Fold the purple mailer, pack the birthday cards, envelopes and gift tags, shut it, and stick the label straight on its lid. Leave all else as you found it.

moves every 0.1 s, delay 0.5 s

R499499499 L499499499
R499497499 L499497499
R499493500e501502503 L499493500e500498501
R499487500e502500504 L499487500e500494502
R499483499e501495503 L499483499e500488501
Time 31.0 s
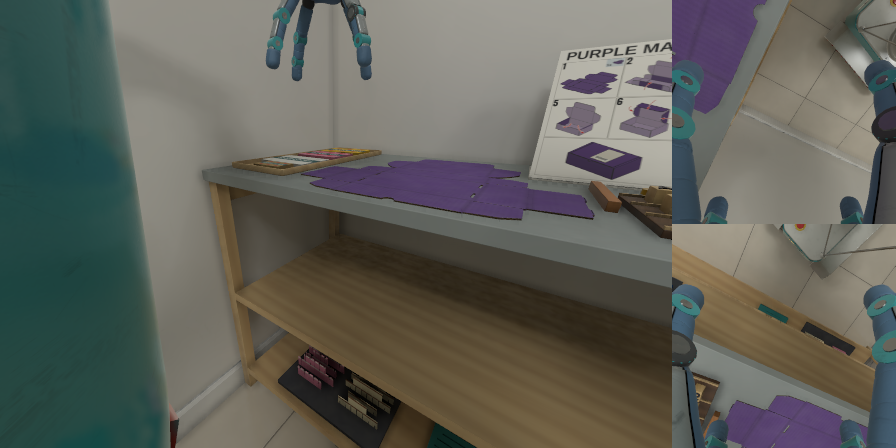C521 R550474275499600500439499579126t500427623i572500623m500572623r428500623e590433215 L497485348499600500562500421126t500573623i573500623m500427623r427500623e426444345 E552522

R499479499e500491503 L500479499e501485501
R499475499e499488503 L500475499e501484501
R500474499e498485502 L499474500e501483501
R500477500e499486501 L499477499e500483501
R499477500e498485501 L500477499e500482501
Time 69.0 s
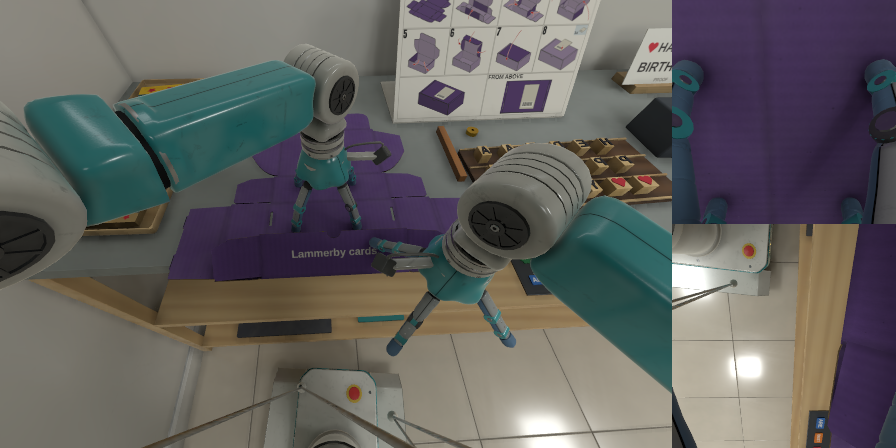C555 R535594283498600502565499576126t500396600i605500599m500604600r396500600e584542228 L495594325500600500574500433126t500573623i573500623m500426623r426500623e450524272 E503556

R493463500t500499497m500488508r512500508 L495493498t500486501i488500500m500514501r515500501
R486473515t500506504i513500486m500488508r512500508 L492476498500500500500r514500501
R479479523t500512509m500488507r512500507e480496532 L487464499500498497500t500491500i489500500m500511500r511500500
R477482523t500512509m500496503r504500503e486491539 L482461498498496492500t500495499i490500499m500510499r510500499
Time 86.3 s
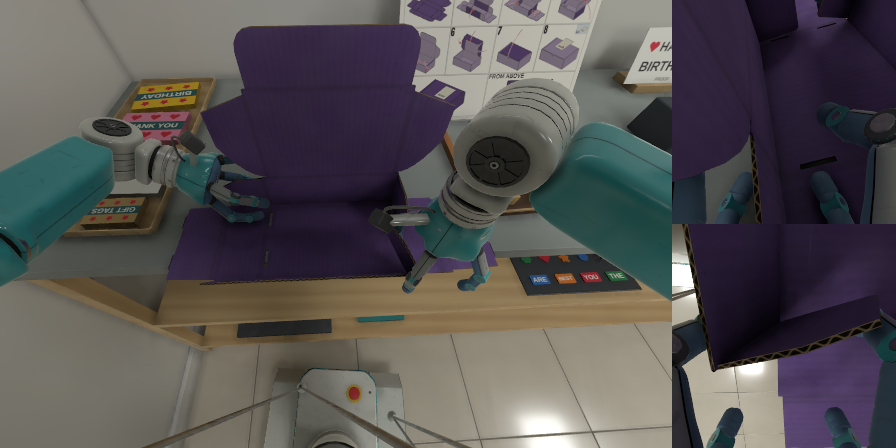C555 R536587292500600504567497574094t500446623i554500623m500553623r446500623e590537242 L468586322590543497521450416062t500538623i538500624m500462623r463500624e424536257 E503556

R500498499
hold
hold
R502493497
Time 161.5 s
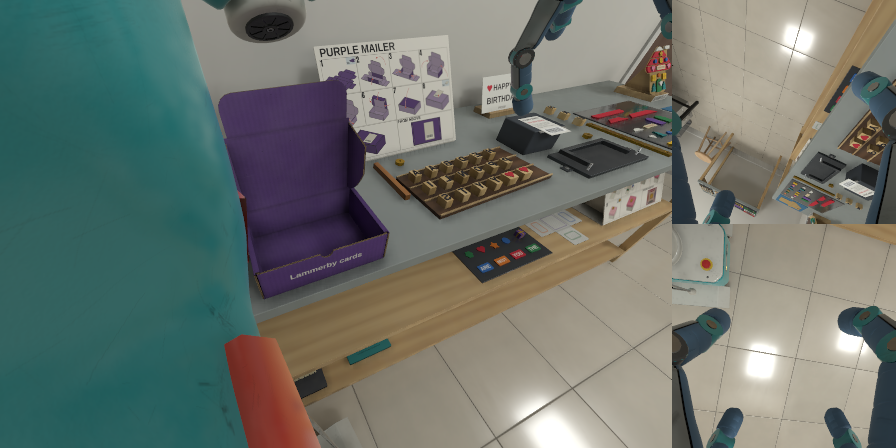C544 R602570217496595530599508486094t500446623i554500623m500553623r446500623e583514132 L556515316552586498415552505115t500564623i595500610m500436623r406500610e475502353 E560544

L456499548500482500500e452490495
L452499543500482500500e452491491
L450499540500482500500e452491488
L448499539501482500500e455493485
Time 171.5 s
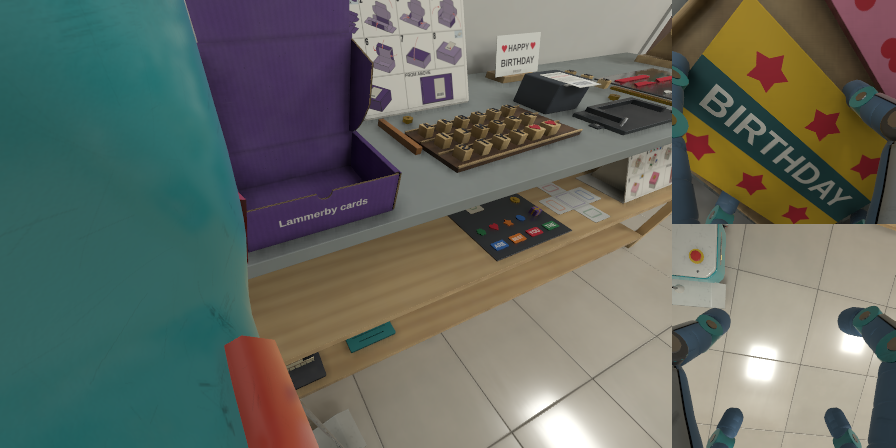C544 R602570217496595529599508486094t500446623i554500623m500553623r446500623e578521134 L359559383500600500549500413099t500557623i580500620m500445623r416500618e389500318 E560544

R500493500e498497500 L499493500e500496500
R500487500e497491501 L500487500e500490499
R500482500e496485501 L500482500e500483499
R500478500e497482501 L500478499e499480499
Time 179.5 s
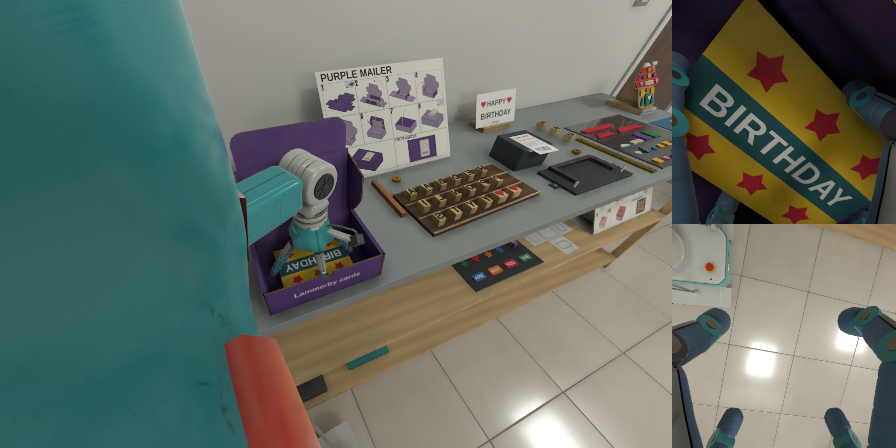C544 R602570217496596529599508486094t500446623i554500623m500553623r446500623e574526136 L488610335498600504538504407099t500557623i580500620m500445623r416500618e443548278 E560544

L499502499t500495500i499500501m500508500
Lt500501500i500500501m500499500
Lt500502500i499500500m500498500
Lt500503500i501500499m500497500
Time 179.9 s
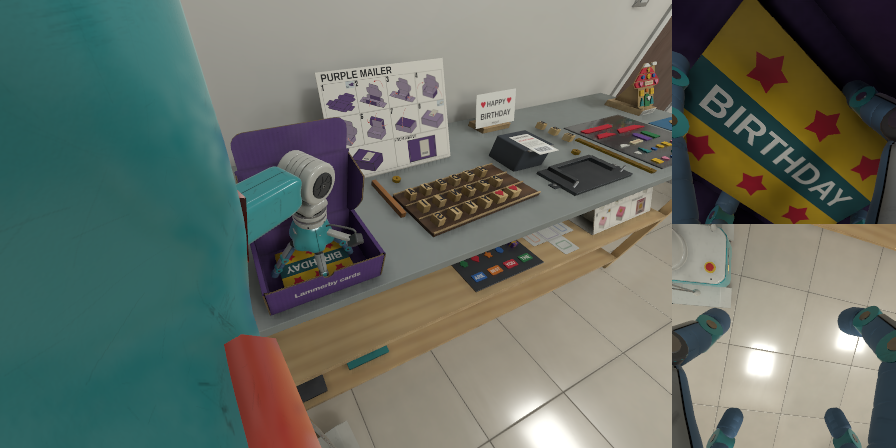C544 R602570217496595529599508486094t500446623i554500623m500553623r446500623e574526136 L488611336500600501538501407099t500557623i580500620m500445623r416500618e443548280 E560544

Lt500503500i500500499m500497500
Lt500503500i499500500
Lt500503500m500496500
Li499500501m500496501
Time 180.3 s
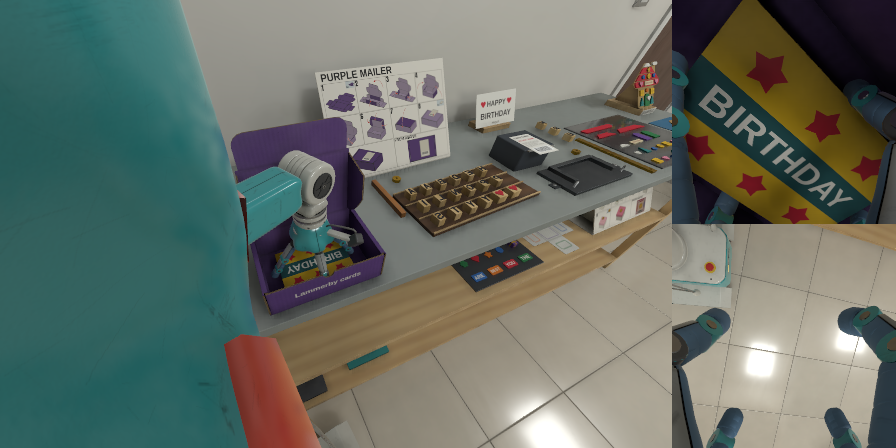C544 R602570217496595529599508486094t500446623i554500623m500553623r446500623e574526136 L488611336500600501538501407101t500558623i581500619m500443623r416500618e443548280 E560544

Lt500503500
L499500499
L498495499m500497500
L498487499t500498500i516500489m500502499r488500490
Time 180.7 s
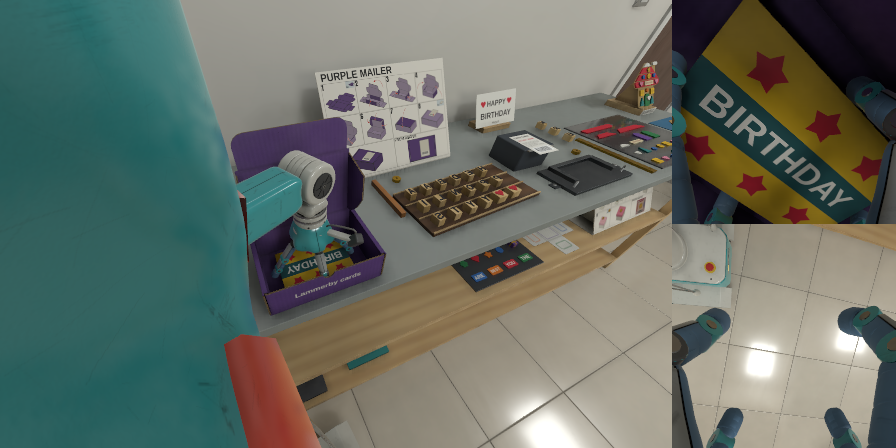C544 R602570217496595529599508486094t500446623i554500623m500553623r446500623e574526136 L488611336500600501538501407105t500560623i581500619m500442623r416500618e443548280 E560544

L499473499506500503500t500492500
L500463499513500505500m500503499r490500492
L500460499516500506500t500497501m500501500
L501461497516500507500t500499502i500500499m500513501r501500501
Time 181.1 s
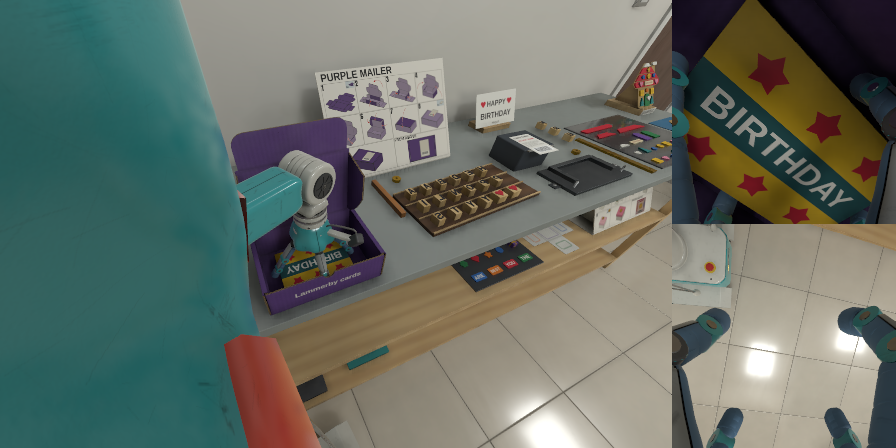C544 R602570217496595529599508486094t500446623i554500623m500553623r446500623e574526136 L488611336500600501538501407110t500563623i581500620m500439624r416500618e443548280 E560544

L506464485512500506500t500504500i501500499m500503500r501500500
L512467472508500504500t500499499i501500499r500500499e502498482
L517471465506500502500t500496499i501500500m500504500r499500499
L519476464505500502500t500497500m500498500
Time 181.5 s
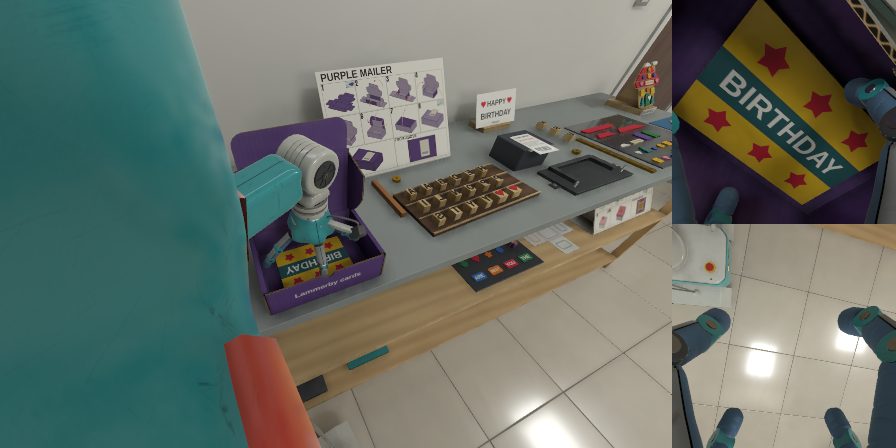C544 R602570217496596529599508486094t500446623i554500623m500553623r446500623e574526136 L488601335496599510538511408102t500557623i595500610m500441623r405500610e442547276 E560544

L522480465e513498485
L525483466i500500499r499500500e513500494
L522488472e510501501
L516492479e508501501
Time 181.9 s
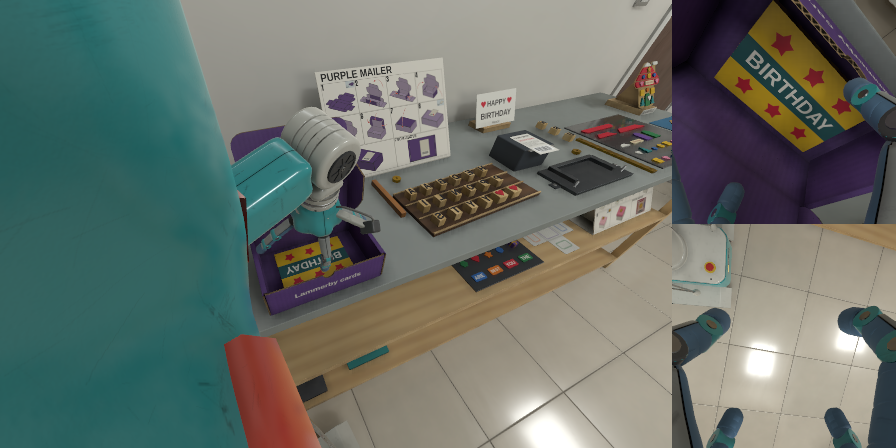C544 R602570217496596529599508486094t500446623i554500623m500553623r446500623e574526136 L490586330488595528536530412098t500558624i596500608m500447623r405500609e442547269 E560544

L508495489i503500497
hold
hold
hold
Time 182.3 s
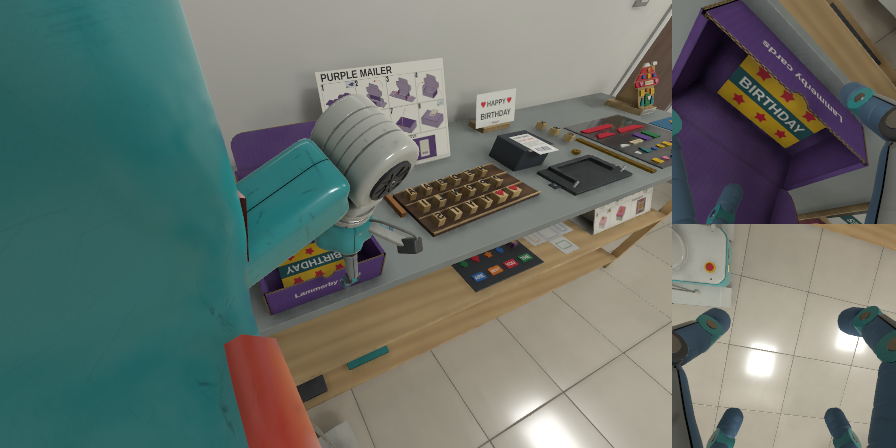C544 R602570217496596529599508486094t500446623i554500623m500553623r446500623e574526136 L500577315487594532535535413097t500555624i594500610m500446624r404500608e447546263 E560544

Le498501504
Le496502511
hold
hold
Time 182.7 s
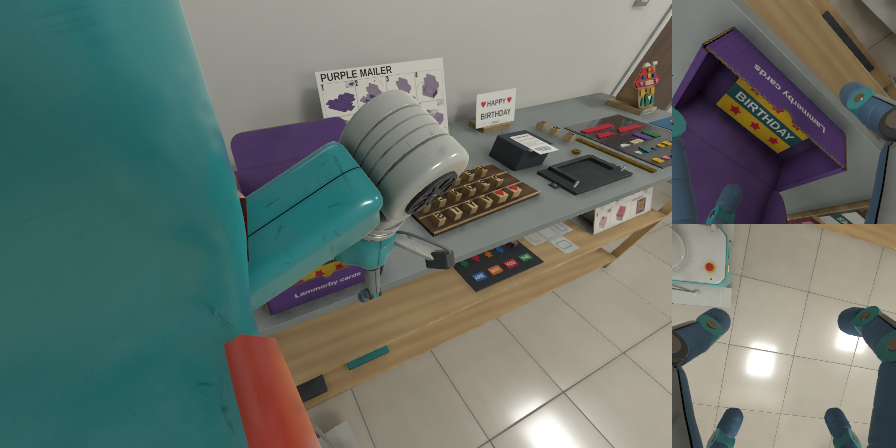C544 R602570217496596529599508486094t500446623i554500623m500553623r446500623e574526136 L504575309487594532535535413097t500555624i593500611m500445623r405500609e449546263 E560544

hold
hold
B504500494
B511500481
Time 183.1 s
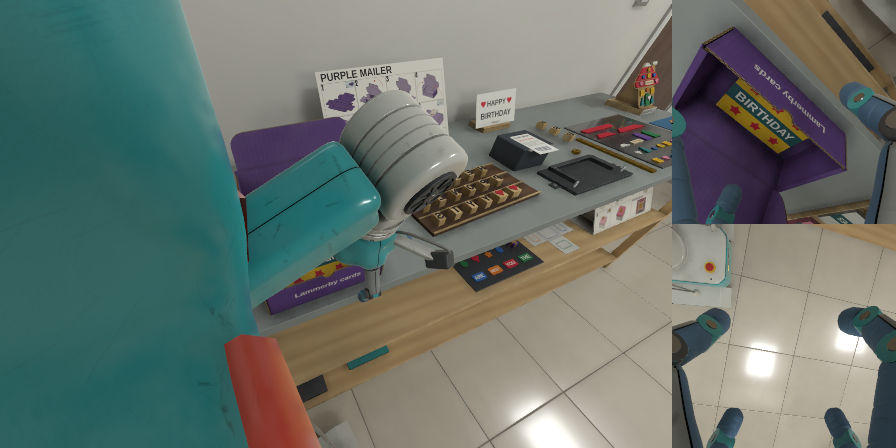C544 R602570217496595529599508486094t500446623i554500623m500553623r446500623e574526136 L504575309487594532535535413097t500555624i593500611m500445623r405500610e448546266 E560544

B519499464
R502500500 B526499450
L502499500 B533498439
R500499499 B538497430
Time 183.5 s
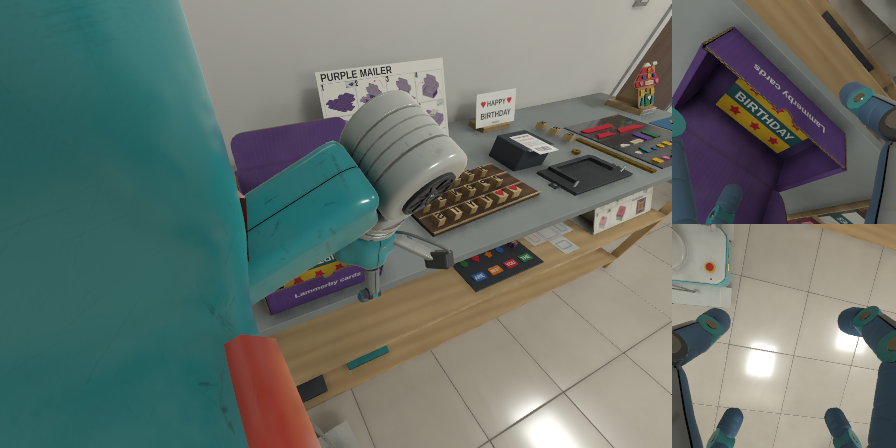C544 R602570217496596529599508486094t500446623i554500623m500553623r446500623e574526136 L504575309487594532535535413097t500555624i593500611m500445623r405500610e448547266 E560544

B541496426
B542495426
B541494430
B539493441
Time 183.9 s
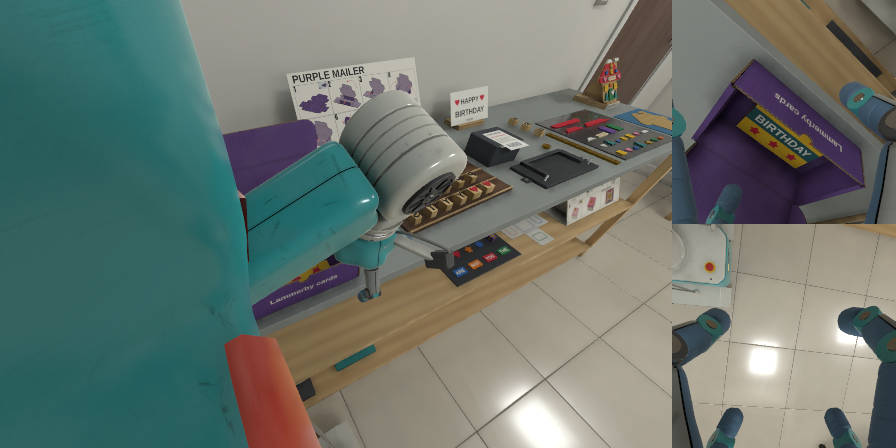C544 R602570217496596529599508486094t500446623i554500623m500553623r446500623e574526136 L504575309487594532535535413097t500555624i593500611m500445623r405500610e448547266 E560544

B535491456
R500499500 L500499499 B529491470
B521490483
R498498501 L497499500 B514488498
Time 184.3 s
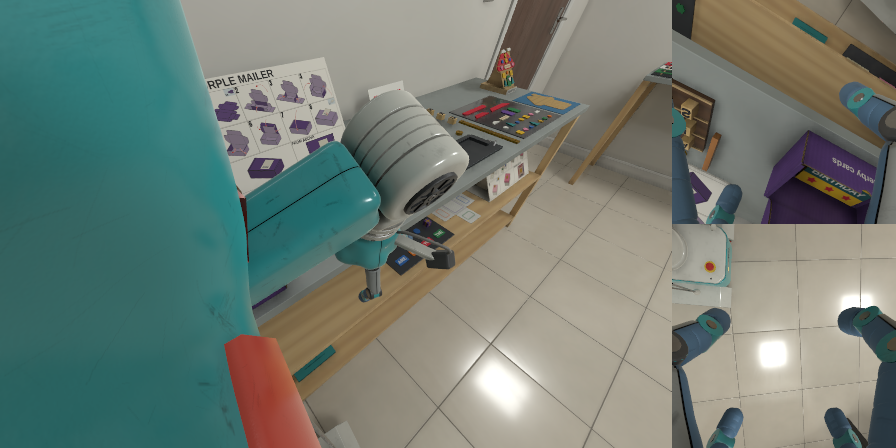C544 R602570216496596529599508486094t500446623i554500623m500553623r446500623e574526136 L505575309487594532535535413097t500555624i593500611m500445623r405500610e448547266 E560544

hold
B503487513
R498498499 B502488510
B503488512
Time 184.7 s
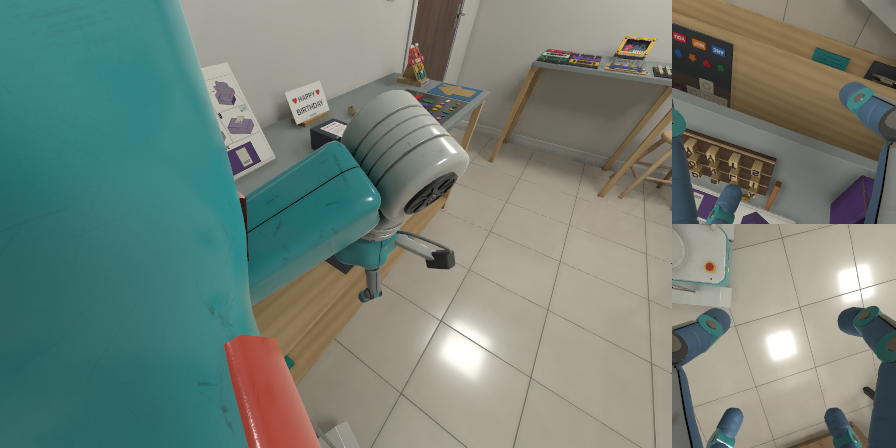C544 R602570217496596529599508486094t500446623i554500623m500553623r446500623e573526136 L504575309486594532535535413097t500555624i593500611m500445623r405500610e448547266 E560544

B503489518
B503489525
L498499499 B504490530
B504491534
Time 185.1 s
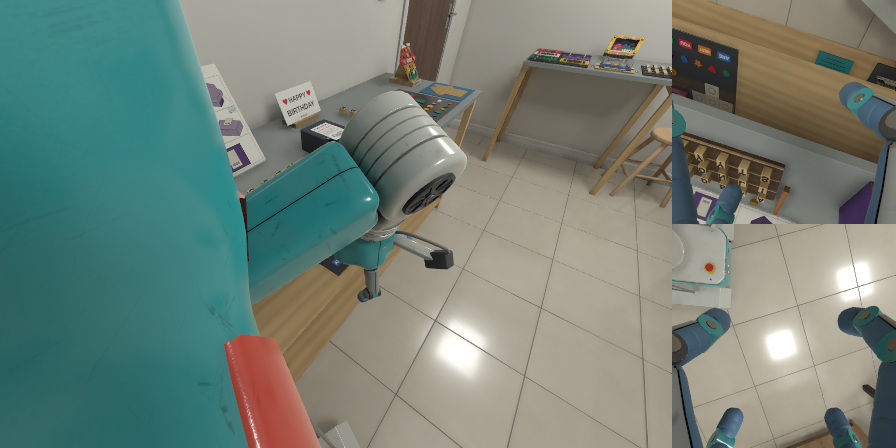C544 R602570217496595529599508486094t500446623i554500623m500553623r446500623e574526136 L504575309486594532535535413097t500555624i593500611m500445623r405500610e448547266 E560544

B504491542
B504491548
R500499500 B505493552
R500499501 B505494557
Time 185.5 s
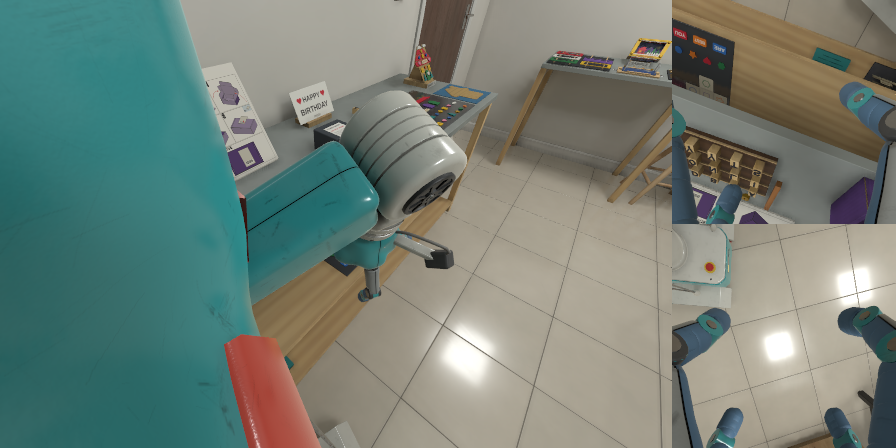C544 R602570217496595529599508486094t500446623i554500623m500553623r446500623e574526136 L504575309487594532535535413097t500555624i593500611m500445623r405500610e448547266 E560544

B504494563
B503495568
B503496570
B504498572
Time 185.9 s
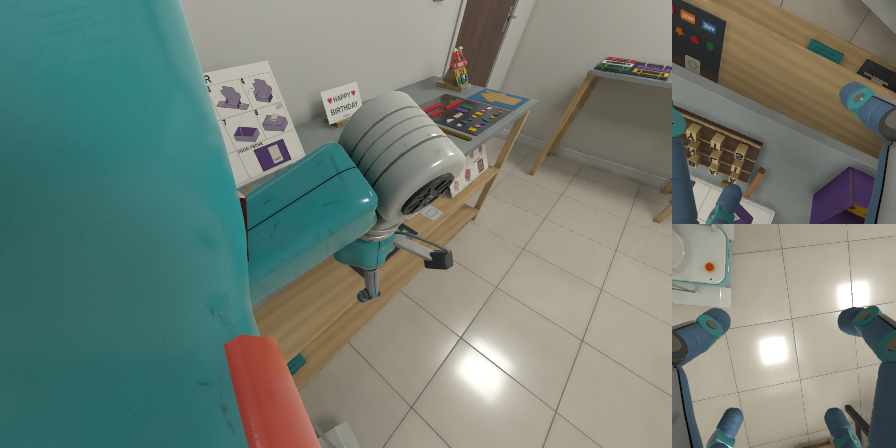C544 R602570217496596529599508486094t500446623i554500623m500553623r446500623e574526136 L504575309487594532535535413097t500555624i593500611m500445623r405500610e448547266 E560544

L500499501 B504499577
R500499501 B503499581
B502501583
R500499500 B503503583
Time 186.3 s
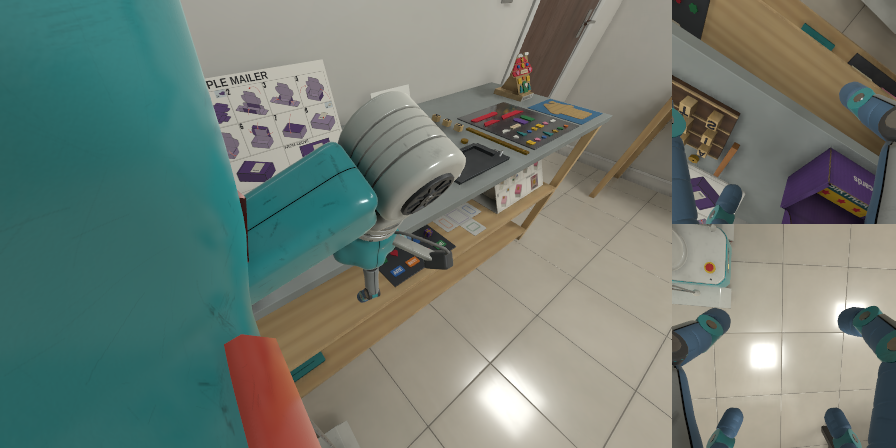C544 R602570217496595529599508486094t500446623i554500623m500553623r446500623e574526137 L504575309487594532535535413097t500555624i593500611m500445623r405500610e448547266 E560544

B503505585
B503506588
L500499500 B503507589
B503509587
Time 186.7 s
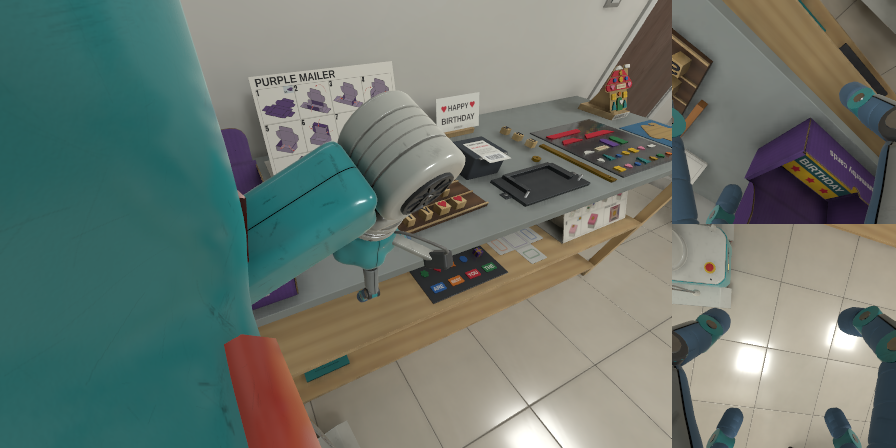C544 R602570217496596529599508486094t500446623i554500623m500553623r446500623e574526136 L504575309487594532535535413097t500555624i593500611m500445623r405500610e448547266 E560544

R500499501 B502511585
B502513586
B503515585
L499499500 B504517584
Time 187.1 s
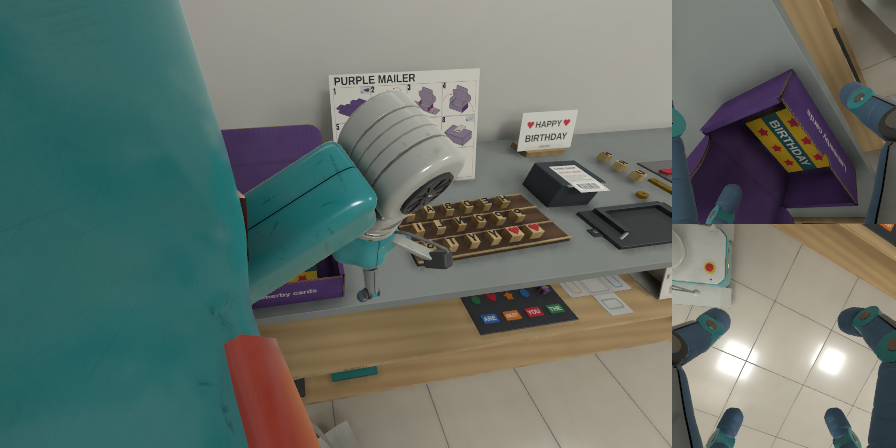C544 R602570217496596529599508486094t500446623i554500623m500553623r446500623e574526137 L504575309487594532535535413097t500555624i593500611m500445623r405500610e448547266 E560544

R500499501 B504518580
B503519578
B503521575
B503524571
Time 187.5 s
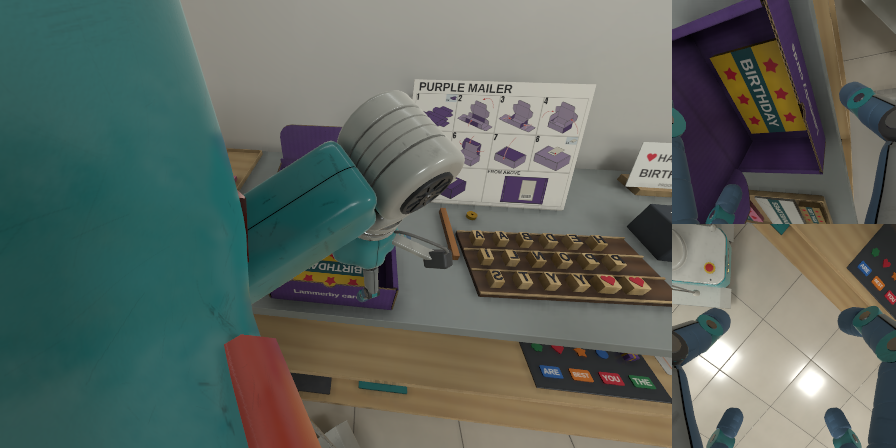C544 R602570217496596529599508486094t500446623i554500623m500553623r446500623e574526137 L504575309487594532535535413097t500555624i593500611m500445623r405500610e448547266 E560544

B502525570
B502526567
B501528566
B501530560
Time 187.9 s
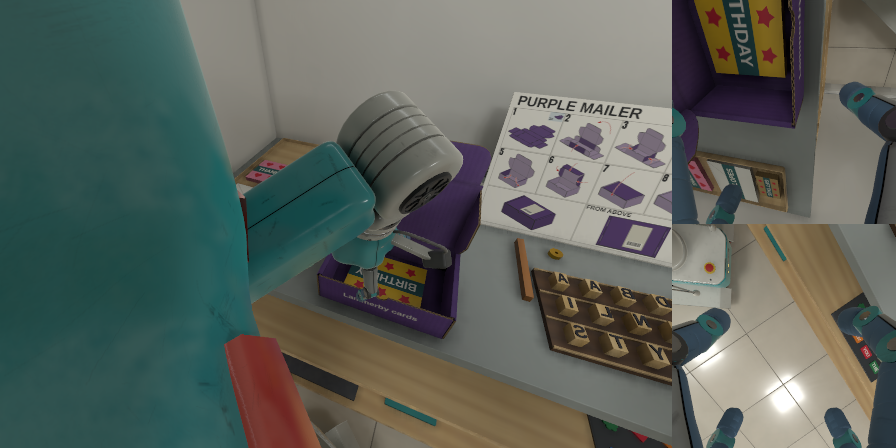C544 R602570218496596529599508486094t500446623i554500623m500553623r446500623e574526137 L504575309487594532535535413097t500555624i593500611m500445623r405500610e448547266 E560544

L501499501 B500531554
B500533553
B500534547
B499536543
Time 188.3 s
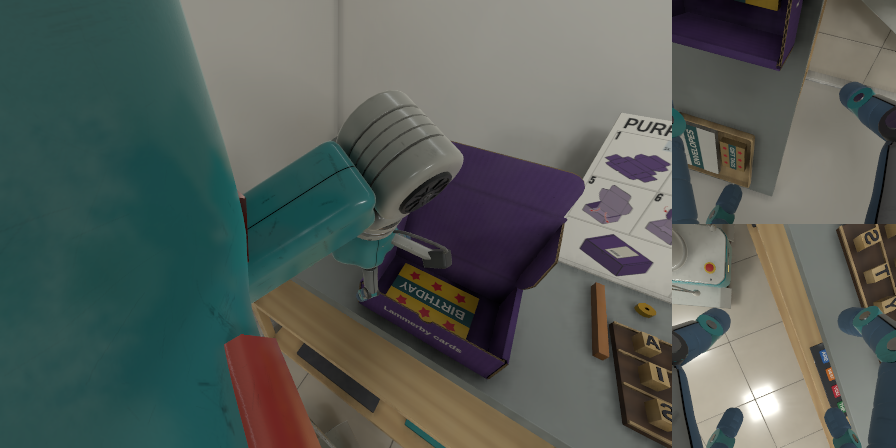C544 R602570217496596529599508486094t500446623i554500623m500553623r446500623e574526137 L504575309487594532535535413097t500555624i593500611m500445623r405500610e448547266 E560544

B498537536
R499499499 B498538534
B498539531
B497540524
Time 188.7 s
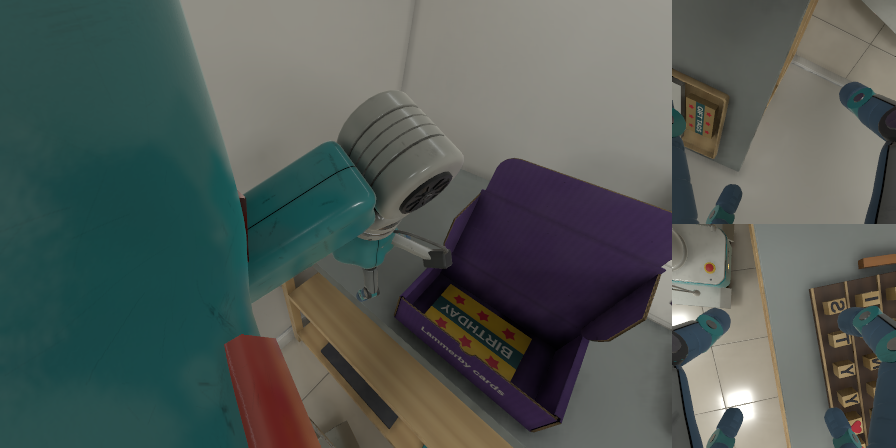C544 R602570217496596529599508486094t500446623i554500623m500553623r446500623e574526137 L504575309487594532535535413097t500555624i593500611m500445623r405500610e448547266 E560544

B496541519
B496541523
B497542523
L500499500 B497543516
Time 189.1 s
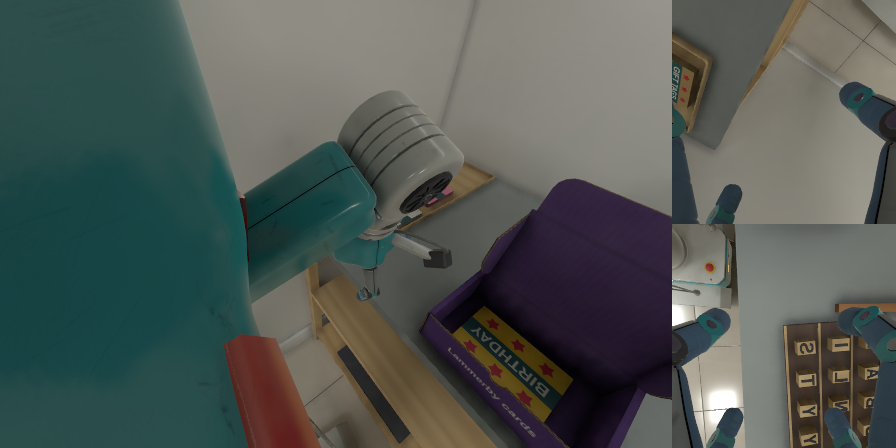C544 R602570217496596529599508486094t500446623i554500623m500553623r446500623e574526137 L504575310487594532535535413097t500555624i593500611m500445623r405500610e448547266 E560544

B498543508
R500499498
hold
hold
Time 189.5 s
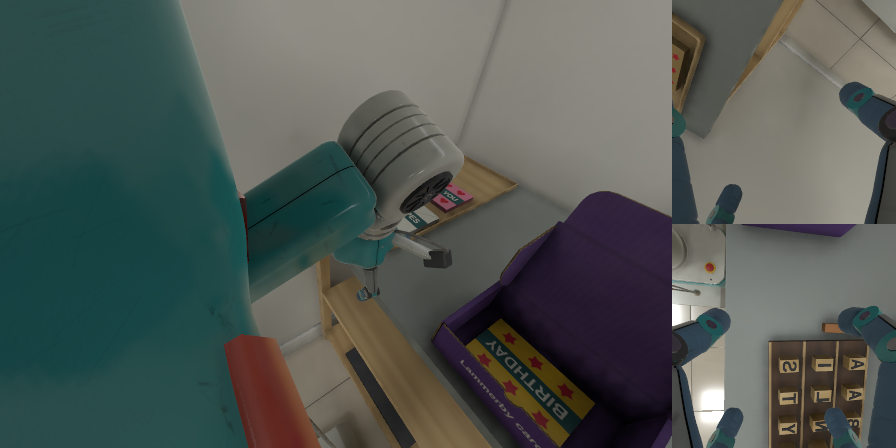C544 R602570217496596529599508486094t500446623i554500623m500553623r446500623e574526137 L504575309487594532535535413097t500555624i593500611m500445623r405500610e448547266 E560544

hold
hold
hold
hold
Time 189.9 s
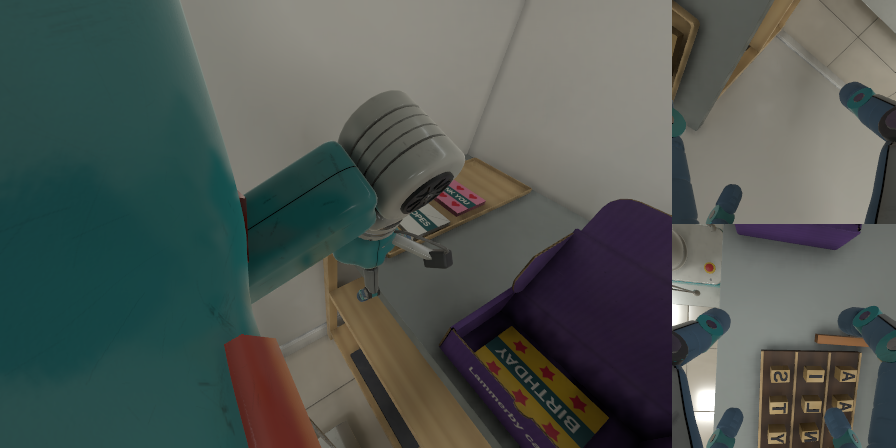C544 R602570217496596529599508486094t500446623i554500623m500553623r446500623e574526136 L504575309487594532535535413097t500555624i593500611m500445623r405500610e447547266 E560544

B500500500 E497500
E479503
E449507
E415512
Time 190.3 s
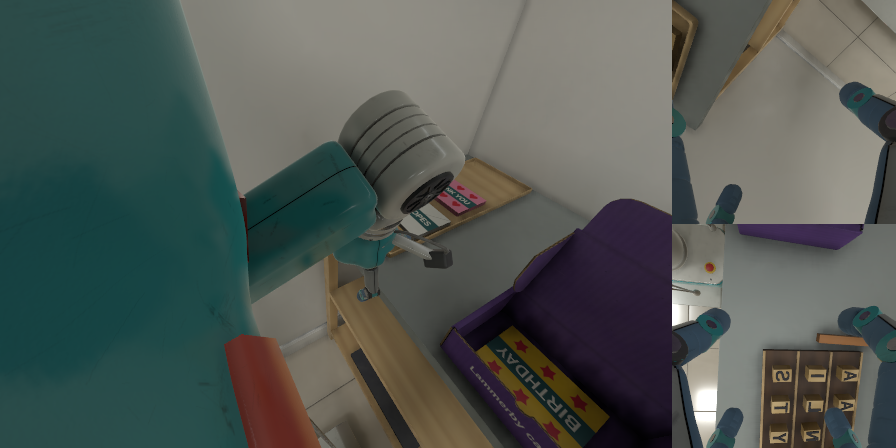C544 R602570217496596529599508486094t500446623i554500623m500553623r446500623e574526136 L504575309487594532535535413097t500555624i593500611m500445623r405500610e448547266 E560544

E391515
E384516
E397514
E428510
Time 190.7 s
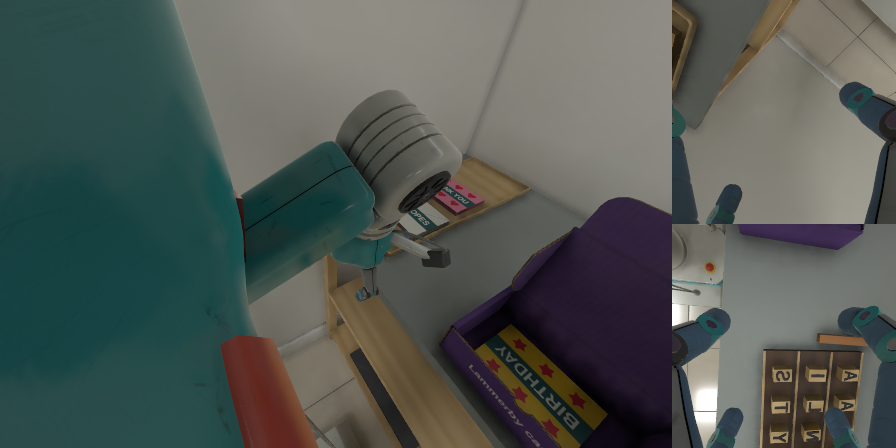C544 R602570219496595529599508488094t500446623i554500623m500553623r446500623e576526138 L502575310486594532537535414097t500555624i593500611m500445623r405500610e447547265 E559544

hold
hold
hold
hold
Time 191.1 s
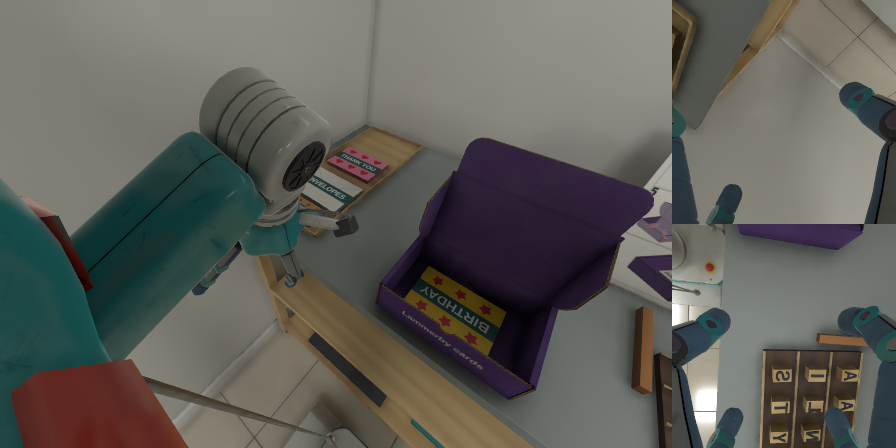C547 R598569261484596525596508528094t500446623i554500623m500553623r446500623e606525176 L470574304475594524568535435097t500555624i593500611m500445623r405500610e437545242 E536547

hold
hold
R500497500 L499498503500502500500t500501500m500498500
R499486501500503500500 L497493521497512499500t500510500m500490500e506502516
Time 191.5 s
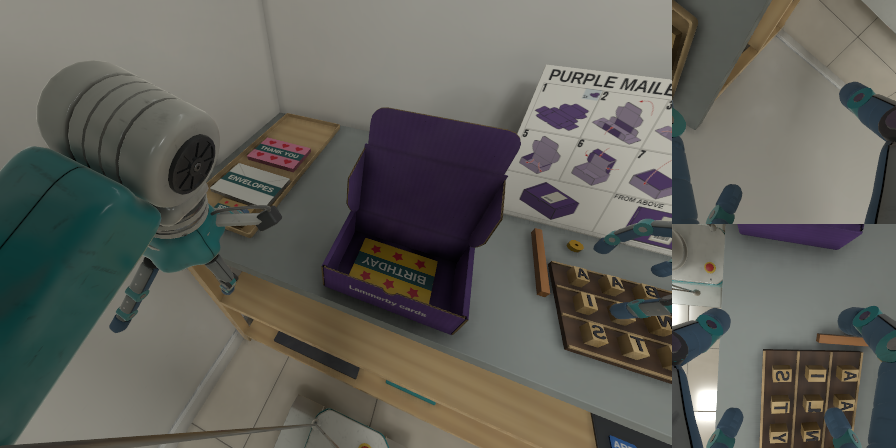C549 R587568284479596521586508550094t500446623i554500623m500553623r446500623e615524203 L453573295470594517582535454097t500555624i593500611m500445623r405500610e436545226 E522549

R499474503500505500500 L495489541494524498500t500514500m500485500e505505536
R499469504500506500500 L495487550493530498500e504504547
R499470504499506500500 L494486552493530498500e498502552
R499475502499505500500 L494486551492530497500e496498555
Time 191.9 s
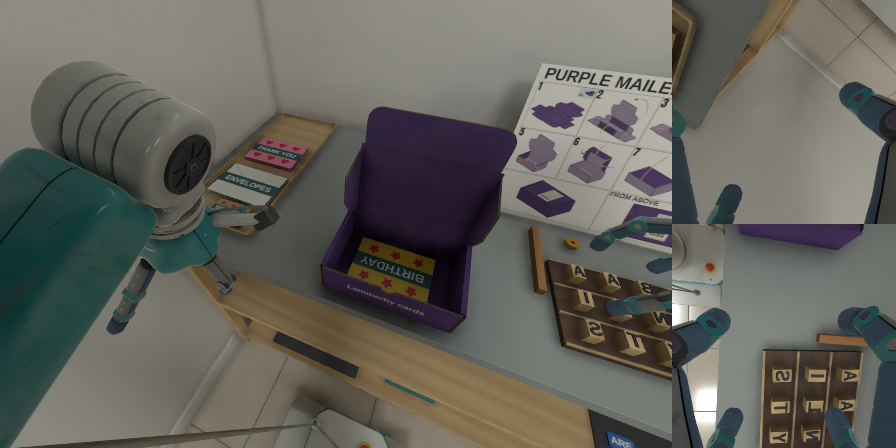C549 R587568284479596521586508551094t500446623i554500623m500553623r446500623e616524204 L453573295470594517582535454097t500555624i593500611m500445623r405500610e436545226 E521549

R500482502500504500500 L494486551492531497500e506494552
R500491501 L494486551493531498500e519489547
R500496500 L495486551493530498500e524485547
L494486550493530498500e520481550
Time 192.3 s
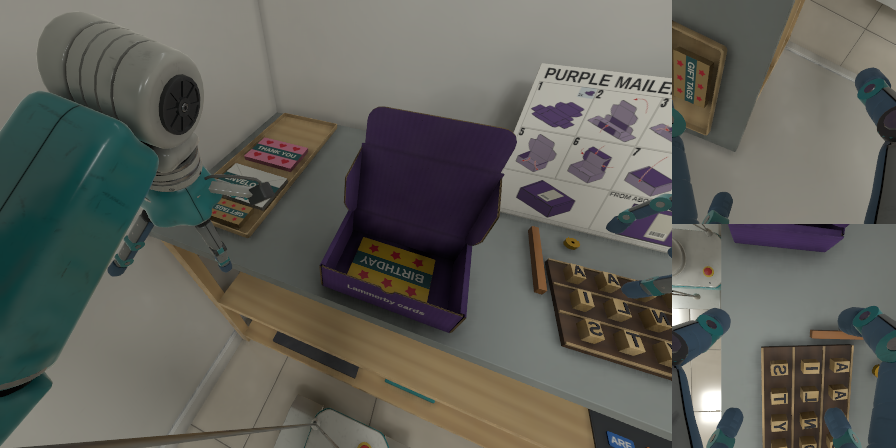C549 R587560286480595522589508545094t500446623i554500623m500553623r446500623e617522206 L451570309477596518566529430124t500568624i593500611m500431624r405500610e437546239 E521549

L494486550493531498500e511477552
L493486551493531498500e498473554
L494486549494529498500
L495488540495524498500
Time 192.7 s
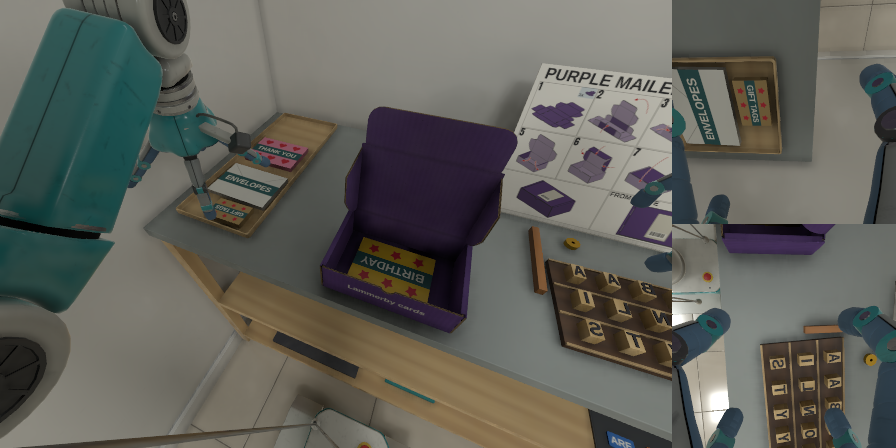C549 R587552287481596523591508540094t500446623i554500623m500553623r446500623e618521209 L449565332488598514529517406126t500570624i593500611m500430623r405500610e440544261 E521549

L496491528496518498500
L498495514498509499500
L499498504500503500500
hold
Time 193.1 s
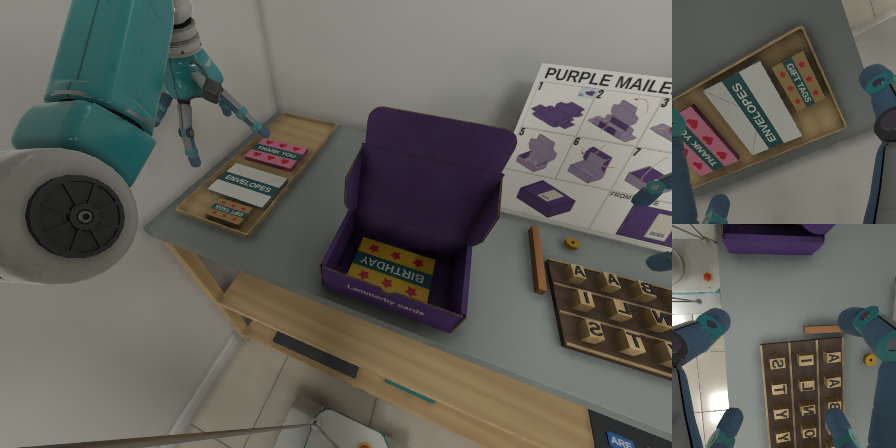C549 R587552287481596523591508540094t500446623i554500623m500553623r446500623e618521209 L446559354496600506485505401126t500570624i593500611m500430623r405500610e445534284 E521549

hold
hold
hold
R500500499 L500500499
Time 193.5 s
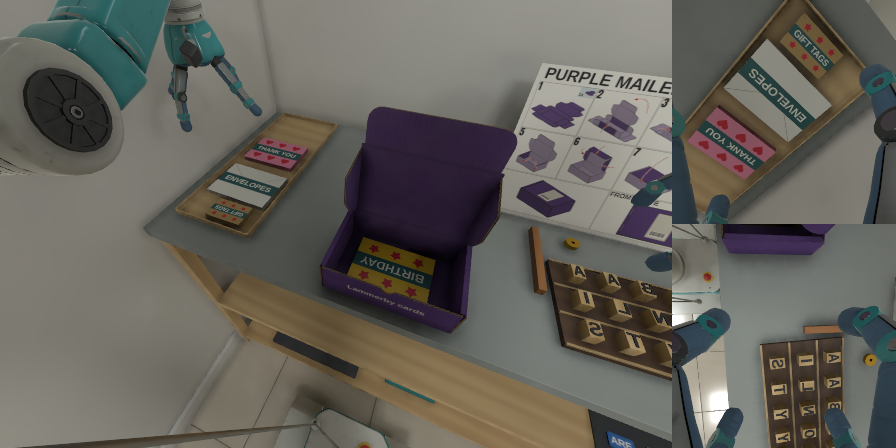C549 R587552287481596523591509540094t500446623i554500623m500553623r446500623e618521208 L445556367500600500460500409126t500570624i593500611m500430623r405500610e440524298 E521549

R500505499e499508500 L500505499e497507500
R499513499e498517501 L500512499e495515500
R499520499e497523500 L499519499e494521500
R500524500e497524499 L500524499e495522499
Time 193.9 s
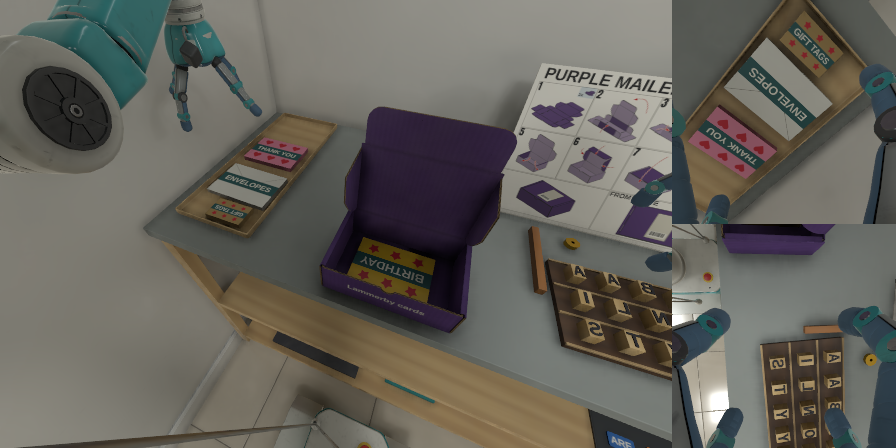C549 R587552287481596523591509540094t500446623i554500623m500553623r446500623e618521209 L445556367499600500459500409126t500570624i593500611m500430623r405500610e440524298 E521549

R500523499e497524499 L500524499e495522499
R500520499e498523500 L499520499e496521500
R500518499e499522500 L499518499e497521501
R499520499e499522500 L500520499e497521500
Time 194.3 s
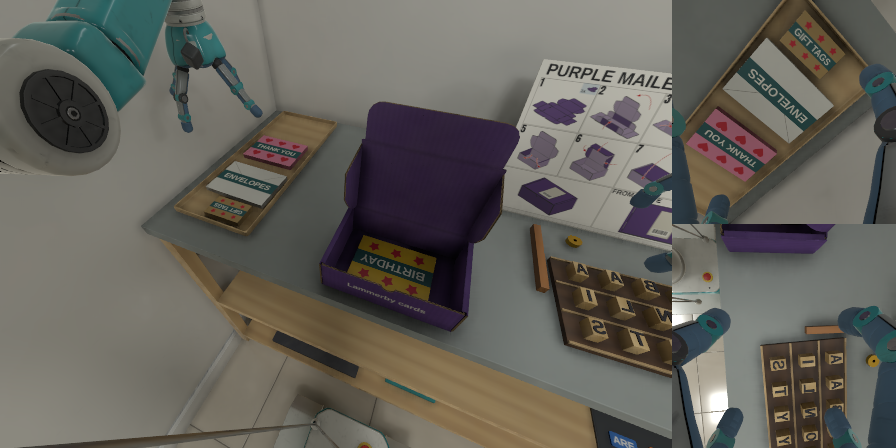C549 R587553287481596522591509540094t500446623i554500623m500553623r446500623e617521209 L445556367499600500459500409126t500570624i593500611m500430623r405500610e439524298 E521549

R499520499e499522500 L500520499e497521500
R499519499e499522500 L500519499e497521501
R500519499e499522500 L500519499e496521501
R500519499e498522500 L500519500e496521501
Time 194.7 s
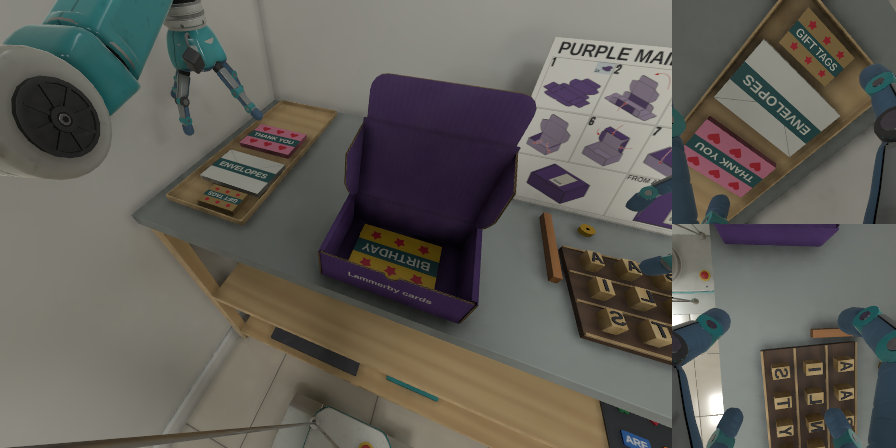C549 R587554287481596523591509540094t500446623i554500623m500553623r446500623e616523208 L445558367499600500459500409126t500570624i593500611m500430623r405500610e437525298 E521549

R500518499e499522501 L499517500e496520501
R500512500e500520503 L499512500e496519502
R500505500e499512503 L500505499e496511502
Le497503501
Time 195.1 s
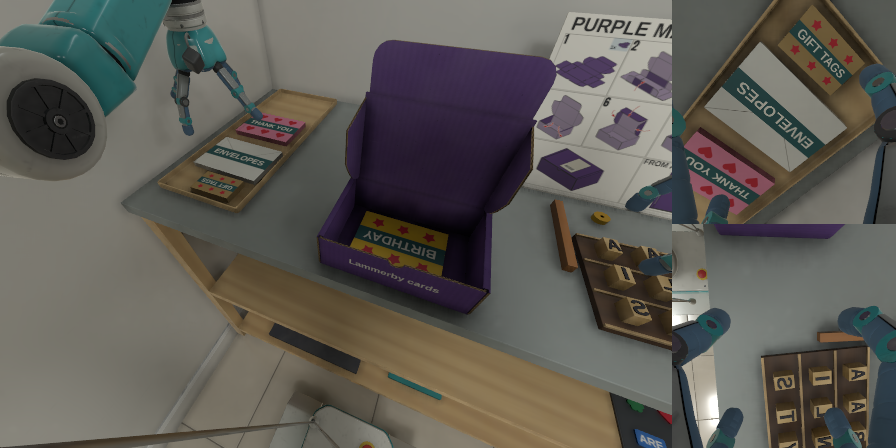C549 R587554287481596523591509540094t500446623i554500623m500553623r446500623e616523208 L445558367499600500459500409126t500570624i593500611m500430623r405500610e436525298 E521549

hold
hold
hold
L499511511t500498500i503500497m500502500
